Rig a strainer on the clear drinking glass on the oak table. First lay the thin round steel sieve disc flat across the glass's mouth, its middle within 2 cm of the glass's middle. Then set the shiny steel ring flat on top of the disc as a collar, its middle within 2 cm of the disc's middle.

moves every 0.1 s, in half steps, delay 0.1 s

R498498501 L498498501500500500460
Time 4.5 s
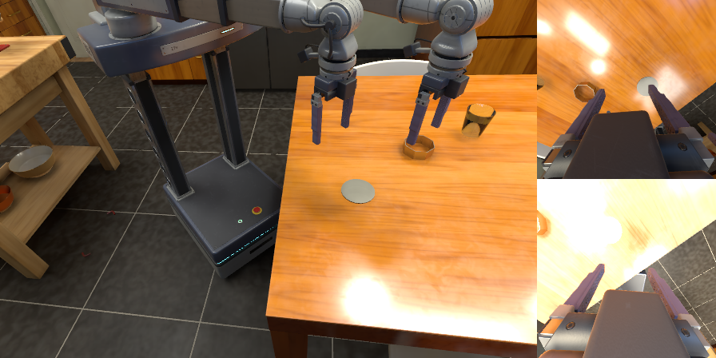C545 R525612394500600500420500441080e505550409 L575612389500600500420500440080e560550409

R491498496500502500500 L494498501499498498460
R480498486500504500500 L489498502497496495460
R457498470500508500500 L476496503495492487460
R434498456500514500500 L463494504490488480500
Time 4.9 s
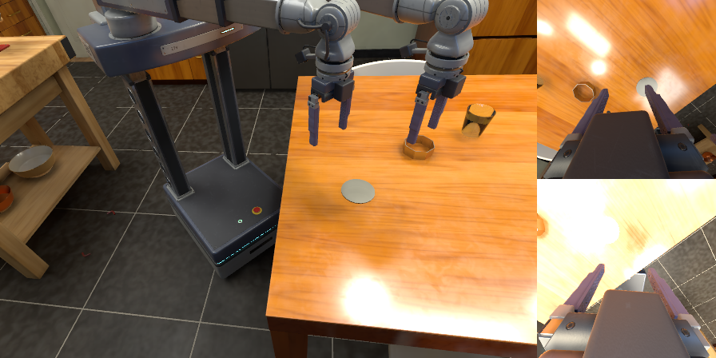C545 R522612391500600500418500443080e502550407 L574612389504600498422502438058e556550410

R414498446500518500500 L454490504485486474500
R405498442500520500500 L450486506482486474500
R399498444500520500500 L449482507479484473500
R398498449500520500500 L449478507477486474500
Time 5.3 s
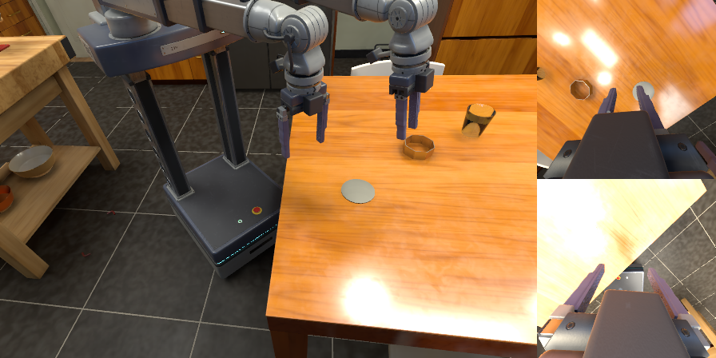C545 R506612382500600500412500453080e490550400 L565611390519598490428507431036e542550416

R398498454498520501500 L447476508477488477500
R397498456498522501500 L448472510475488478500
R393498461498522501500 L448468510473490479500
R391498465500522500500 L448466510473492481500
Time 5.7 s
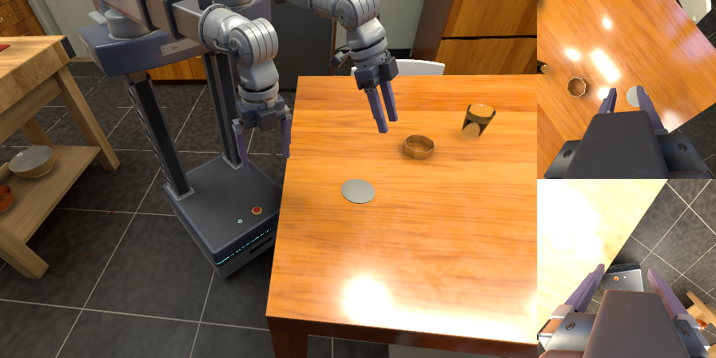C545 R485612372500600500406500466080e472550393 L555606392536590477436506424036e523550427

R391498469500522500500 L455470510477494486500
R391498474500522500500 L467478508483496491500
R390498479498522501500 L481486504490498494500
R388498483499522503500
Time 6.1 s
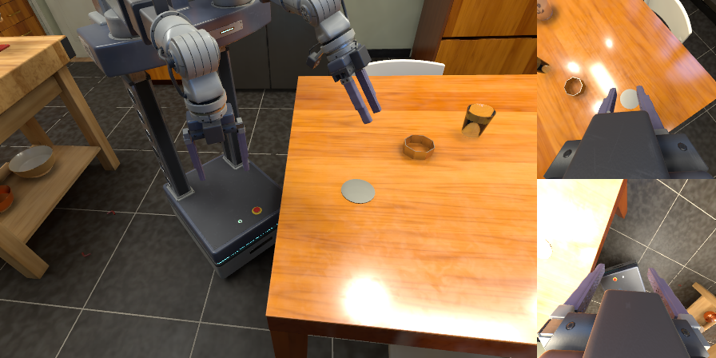C545 R463612367501600500402501481080e453550389 L547601393545582466439500421036e509550437

R389498489499522503500
R388498495501522502500
R388498499500524500500
R386498505500524500500
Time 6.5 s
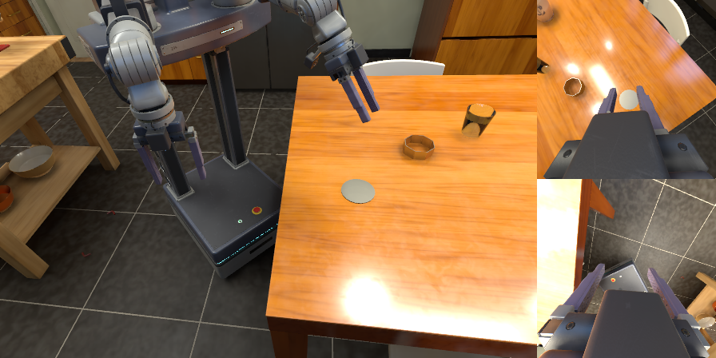C545 R438612365501600500400501498080e430550388 L547601393546582465439500421036e508550438

R387498509498524501500
R388498515499524503500
R388498520499524503500
R390498526501526502500
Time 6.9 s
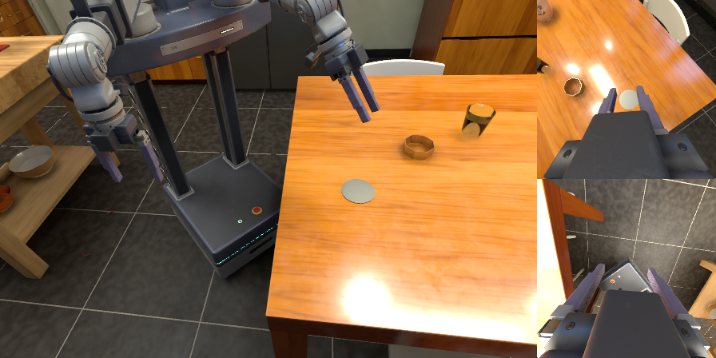C545 R415612368500600500401500515080e411550392 L547601393546582465439500421036e508550438

R393498531500526500500
R393498536500526500500
R395498542499526503500
R398498547499526503500
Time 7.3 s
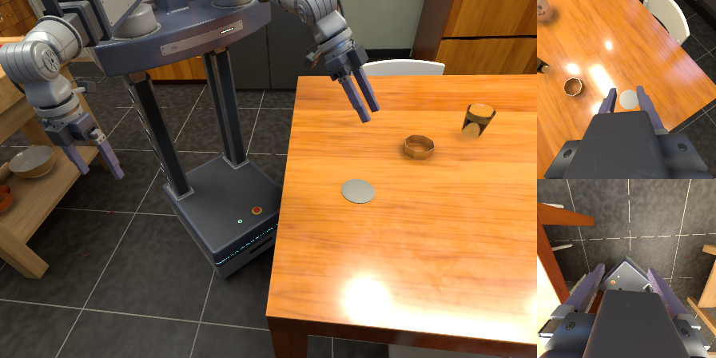C545 R396612373501600500405501530080e398550398 L546601393546582465439500421036e508550438

R403498553501526502500
R409498554501526502500
R426498548501522502500
R451498536499516503500
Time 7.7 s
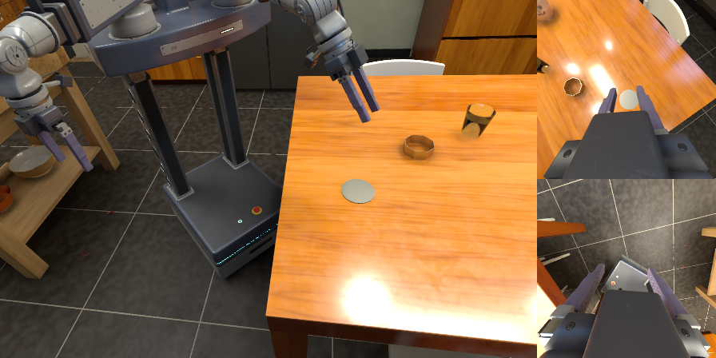C545 R376612385501600500413500548080e381550409 L546601393546582465439500421036e508550438

R473498521
R489498509500504500500
hold
hold
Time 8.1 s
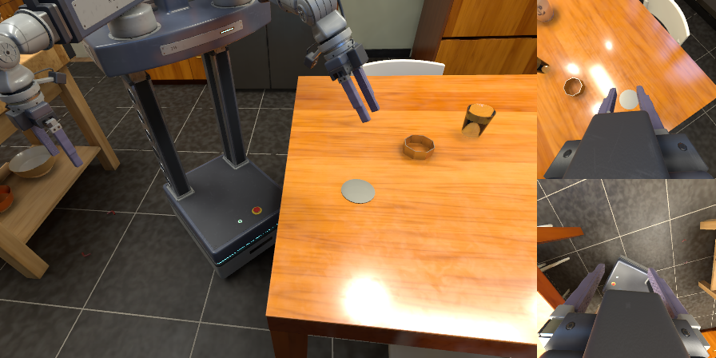C545 R372612388500600500415501552080e378550412 L546601393546582465439500421036e508550438

hold
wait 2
R503498501
hold
L503498501
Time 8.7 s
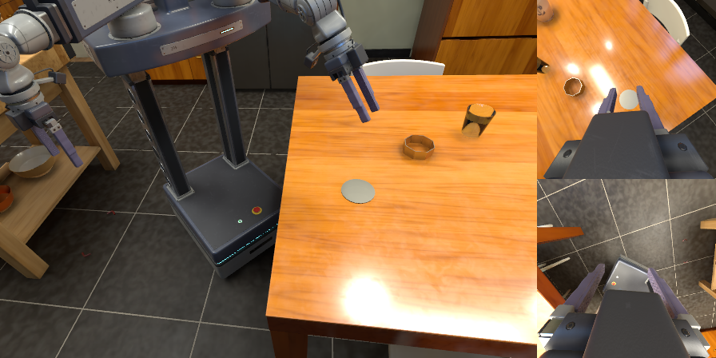C545 R372612388500600500415500552080e378550412 L546601393546582465439500421036e508550438

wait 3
R500500500 L501502502
R500508500e502510499 L501510502e501510502
R501520502e502522499 L500520500e501522502
R501532502e503534501 L500532500e500534500
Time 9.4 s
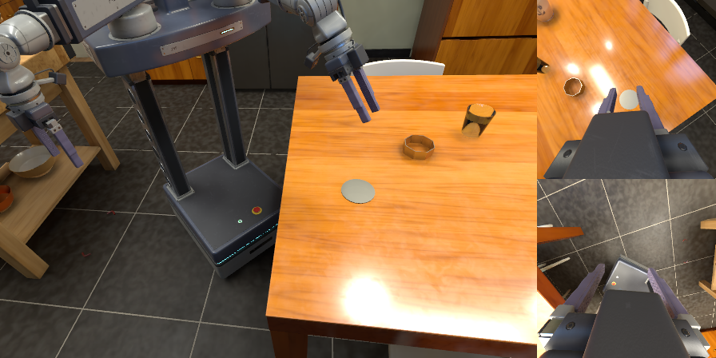C545 R372613387500600500415500552080e378550412 L547601393546582465439500421036e508550438

R501542502e502542499 L500542500e500542500
R502552499e502548499 L501552502e503548498
R502562499e502550499 L501562502e507550496
R500560500e502548499 L501560502e507548496
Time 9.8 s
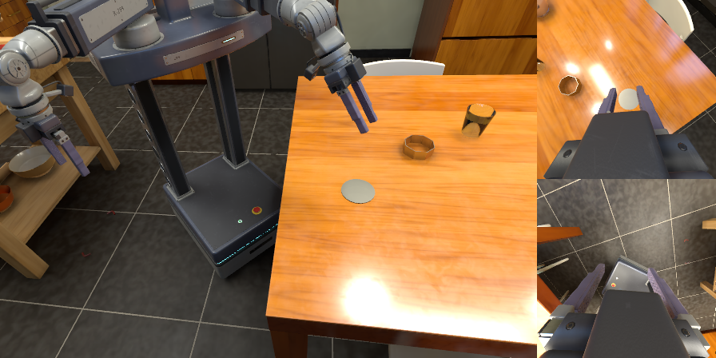C545 R373622387500600500415500552080e378561412 L547611393545582465439500421036e508561438

R501558502e500548500 L500556500e503548498
R501560502e500548500 L500556500e502548499
R501560502e502548499 L500554500e502548499
R500558500e500548500 L501554502e502548499
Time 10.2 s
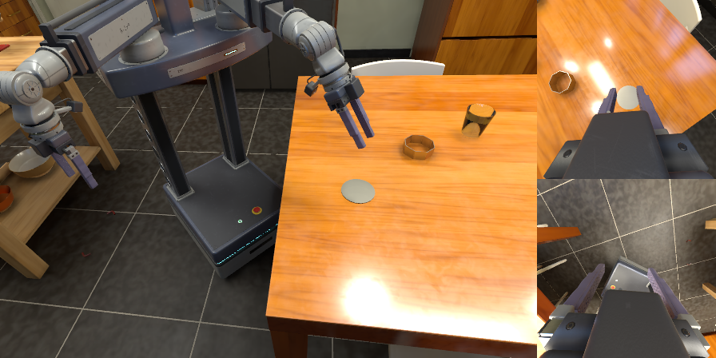C545 R373631388500600500415500552080e378568412 L547620393545583466439500421036e509568438

R500558500e500548500 L501554502e501548502
R500560500e502548499 L501556502e502548499
R501560502e502548499 L500556500e502548499
R501558502e502548499 L500554500e502548499
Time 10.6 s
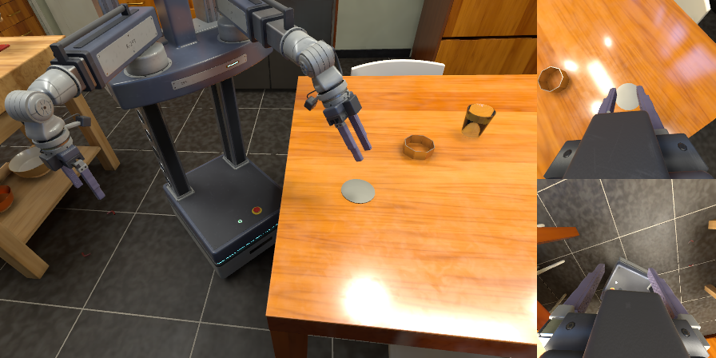C545 R372641387500600500415500552080e378578412 L547630393545583466439500421036e509578438

R500560500e502548499 L500554500e502548499
R500560500e502548499 L501554502e502548499
R500558500e502548499 L503554501e502548499
R501558502e502548499 L503554501e502548499
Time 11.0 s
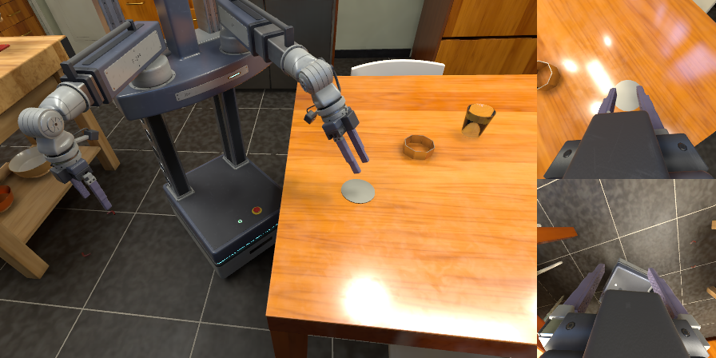C545 R372652387500600500415500552080e378591412 L547641393545583466439500421036e509591438

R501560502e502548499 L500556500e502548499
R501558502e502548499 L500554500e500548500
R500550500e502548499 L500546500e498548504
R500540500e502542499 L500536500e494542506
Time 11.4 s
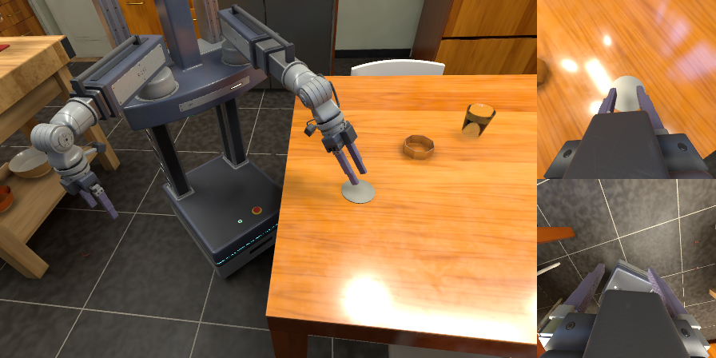C545 R373661388500600500415500552080e378598412 L547650393545583466439500421036e509598438

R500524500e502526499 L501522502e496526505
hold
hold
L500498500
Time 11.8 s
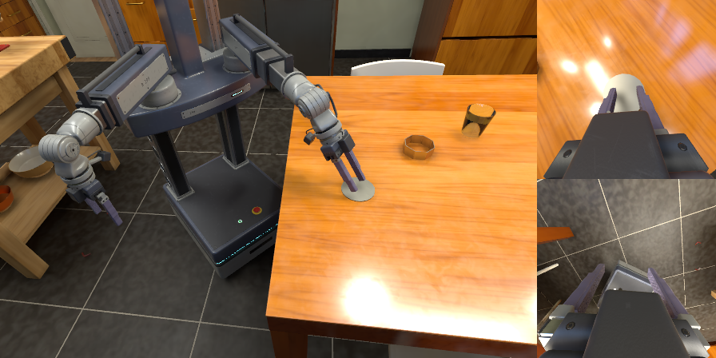C545 R372667388500600500415500552080e378604412 L547655393546582465439500421036e508604438

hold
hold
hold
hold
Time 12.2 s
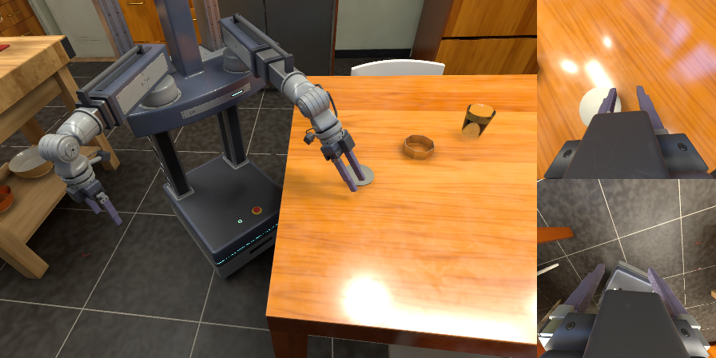C545 R372667388500600500415500552080e378604412 L547655393546582465439500421036e508604438

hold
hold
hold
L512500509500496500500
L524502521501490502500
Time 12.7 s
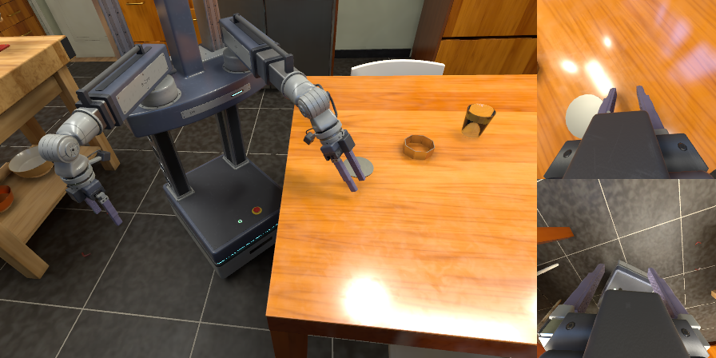C545 R372667388500600500415500552080e378604412 L547655393546582465439500421036e508604438

L543506537502482503500
L557508550503476505500
L567508558502470508500
L565510562503470510500
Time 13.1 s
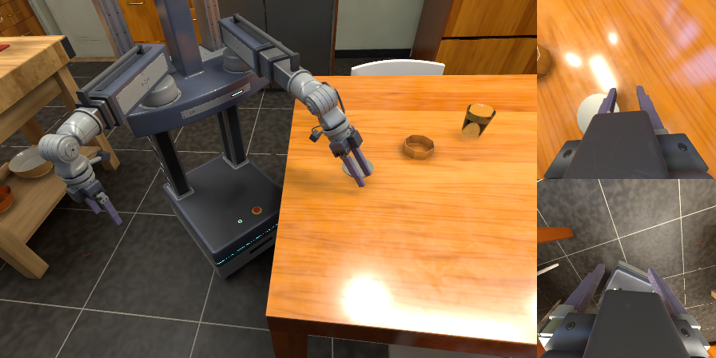C545 R372667388500600500415500552080e378604412 L556656401548584473450500413036e516604441

L551514554505474513500
L535516540508482514500
L517514520507490512500
L505512509504496511500
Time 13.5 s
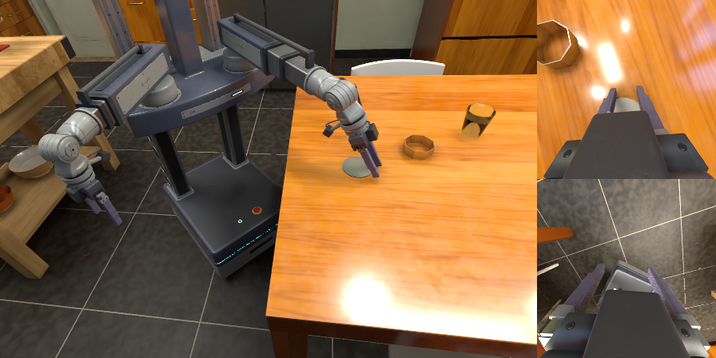C545 R372667388500600500415500552080e378604412 L565659410544588483465500406036e525604442

L499506503
hold
hold
L492500502
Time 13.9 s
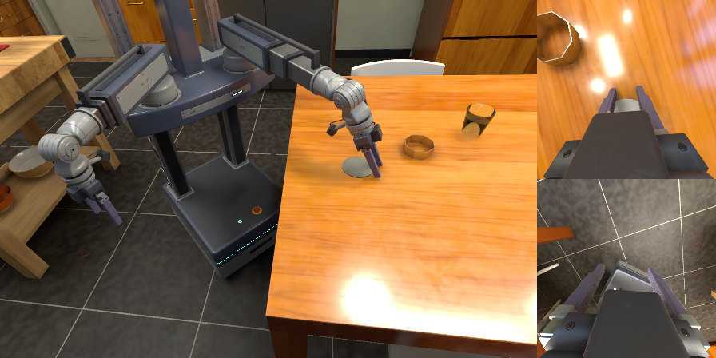C545 R372667388500600500415500552080e378604412 L565660411540590485466500406036e527604442

L482500506
L462500514
L442498520500500500500
L423498527
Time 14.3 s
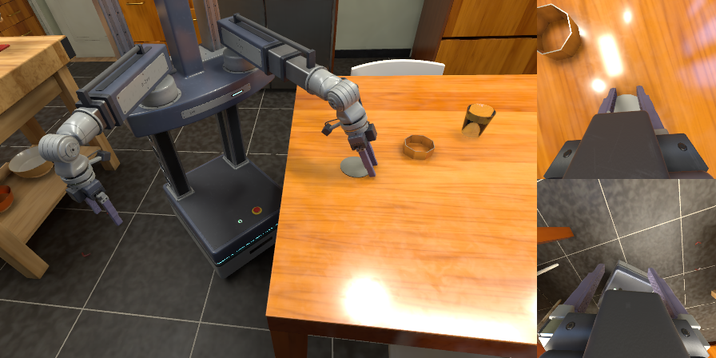C545 R373667388500600500415500552080e378604412 L560660413541590485465500406036e524604443

L416498531
L412500532
L412500532
L412500532
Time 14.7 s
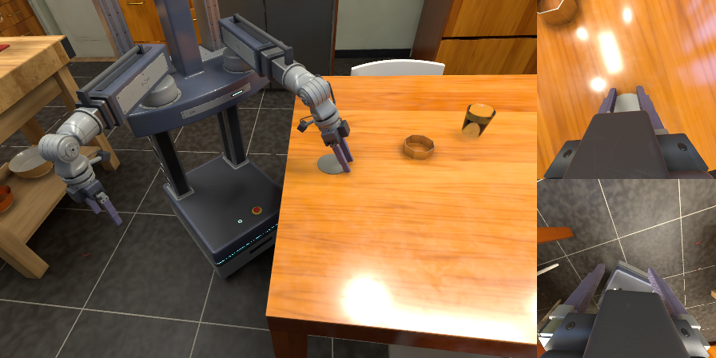C545 R372667388500600500415500552080e378604412 L544660419541590485465500406036e509604450

L412500532
L416500531
L418500530
L429500526
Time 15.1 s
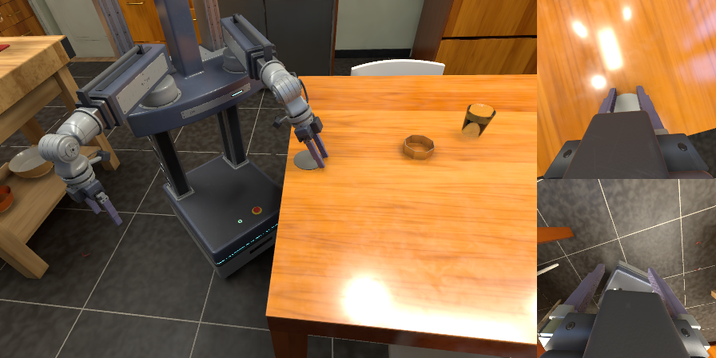C545 R372667388500600500415500552080e378604412 L526660425541590485466500406036e494604457

L445500521
L464500514
L481500507500500500500
L500494500498500497500
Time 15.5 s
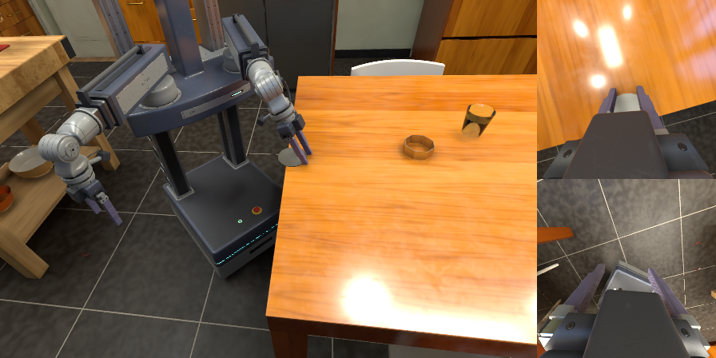C545 R372667388500600500415500552080e378604412 L516660429541590485466500406036e485604462

L517488497497500490500
L534476491493498481500
L546466487491498473500
L552456481489500467500
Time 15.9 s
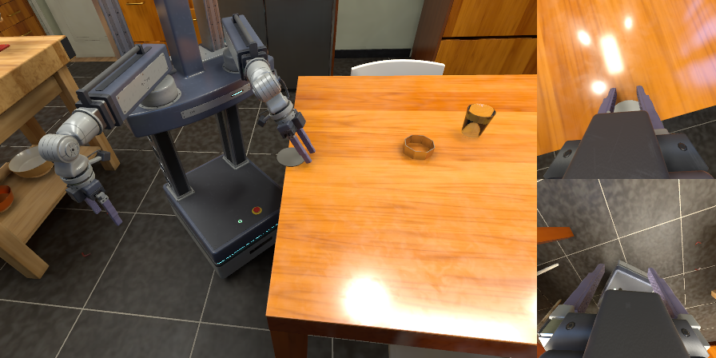C545 R372667388500600500415500552080e378604412 L520657428549585482466500406036e484604463

L549452480489500467527
L531466486493500476500
hold
hold
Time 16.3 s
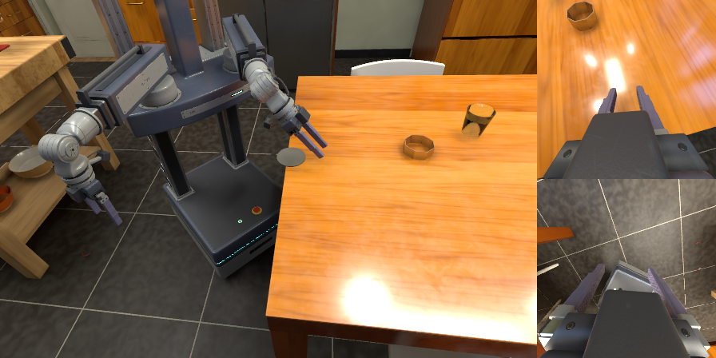C545 R372667388500600500415500552080e378604412 L528650425564574478466501406036e482604463

hold
hold
hold
hold
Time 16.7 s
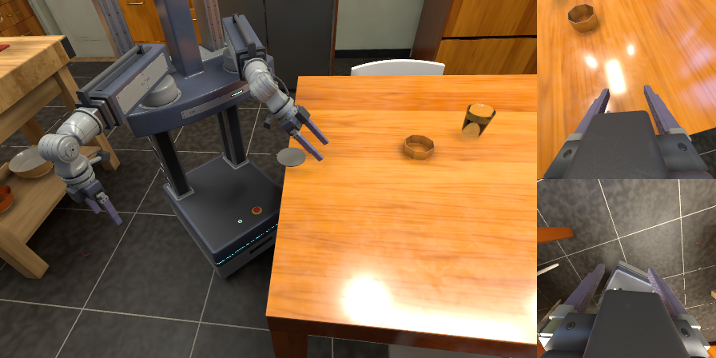C545 R372667388500600500415500552080e378604412 L528650425564573478466501406063e482604463

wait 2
L498498501503502498500
L494496501509506495500
L485494502517512490500
L479490503524518486500
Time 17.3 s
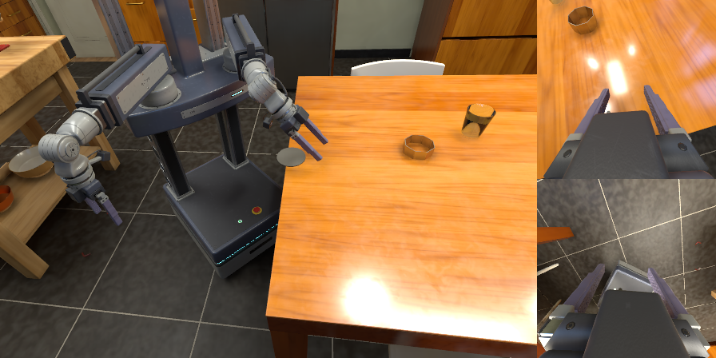C545 R372667388500600500415500552080e378604412 L526649425566573479463507408063e480604462

L474488504528520484500
L474486506529520483500
L474484506532520483500
L474482506534520482500
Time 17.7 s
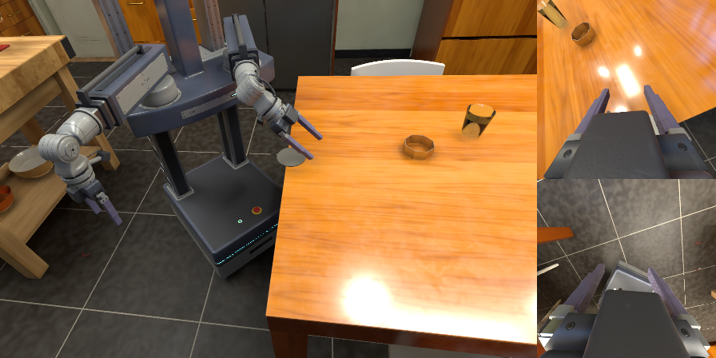C545 R372667388500600500415500552080e378604412 L522647426570569483453527416063e475604461

L473480505531520482500
L471478506531520482500
L472476507531518482500
L472474507533518481500
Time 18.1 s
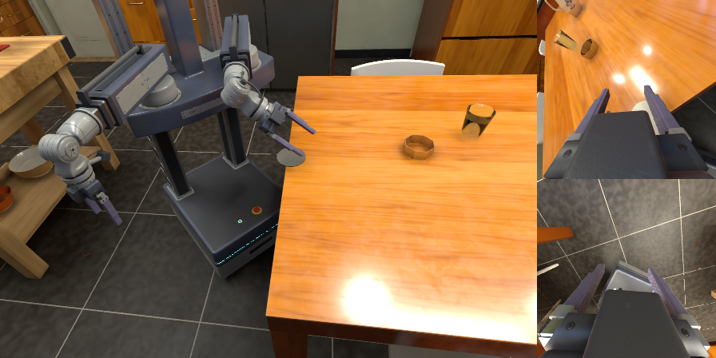C545 R372667388500600500415500552080e378604412 L515643427578562488447553434063e466604460

L469472507533518481500
L467472508533516481500
L467470508533516481500
L467468508533516481500
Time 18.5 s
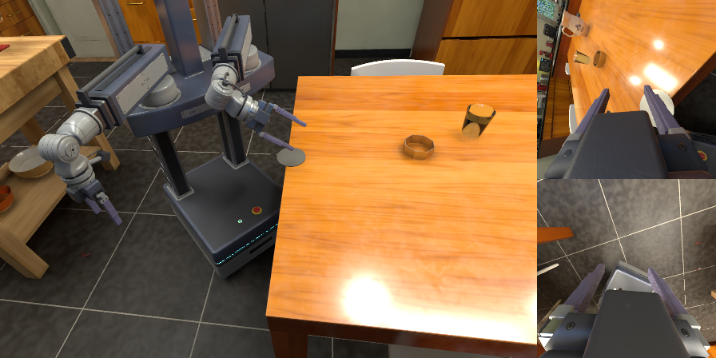C545 R372667388500600500415500552080e378604412 L508637428584553491449573454063e458604459

L464466510532514479500
L462464511532514479500
L461462512532514479500
L462460514533512478500
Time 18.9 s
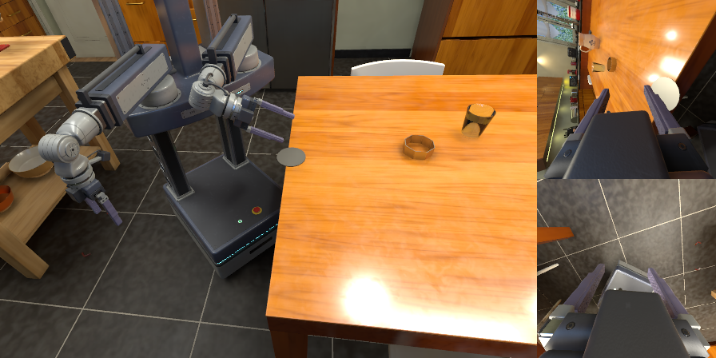C545 R372667388500600500415500552080e378604412 L502631430590544493456586474063e451604459

L460460515532510479500
L462462514530508480500
L469470511523506484500
L479478508514504489500
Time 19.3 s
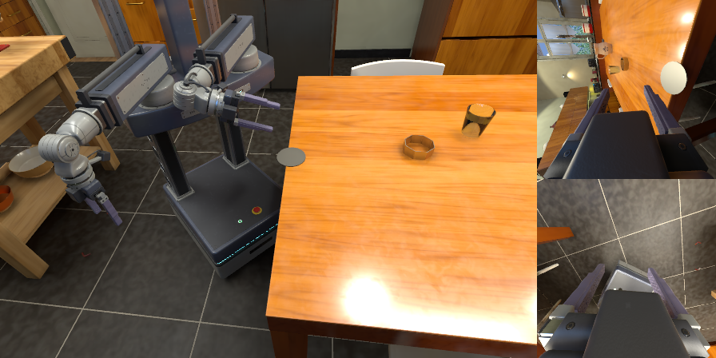C545 R372667388500600500415500552080e378604412 L493624433595532494468595497063e442604460

L490488503
hold
L501498502502500499500
hold
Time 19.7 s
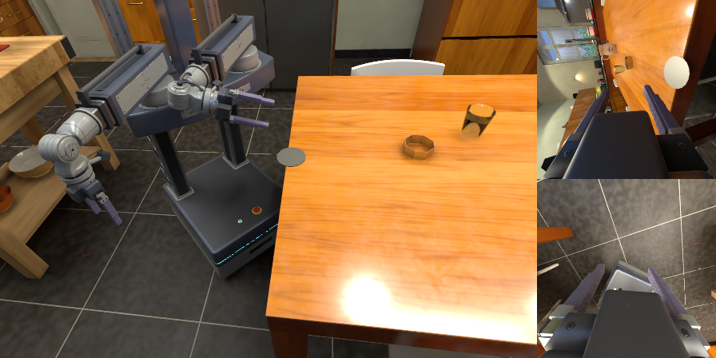C545 R372667388500600500415500552080e378604412 L491622434596528494472596501063e439604461

L503500501500500500500
hold
R503500501
R503506501 L500506500
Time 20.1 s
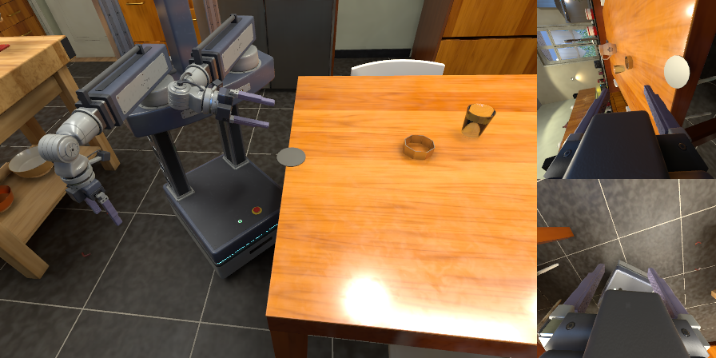C545 R372667388500600500415500552080e378604412 L491622434596528494472596501063e440604461

R502518499e502520499 L500518500e500520500
R500532500e502534499 L501534502e500534500
R500546500e500544500 L503548501e503544501
R501558502e500548500 L503560501e503548501
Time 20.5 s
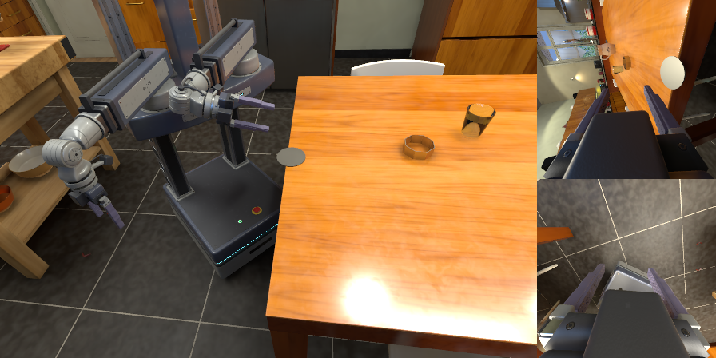C545 R372671387500600500415500552080e378607412 L491627434596528494472596501063e439607461

R503562501e502548499 L502562499e502548499
R503558501e502548499 L500554500e500548500
R500560500e502548499 L501552502e500548500
R500560500e500548500 L501554502e500548500
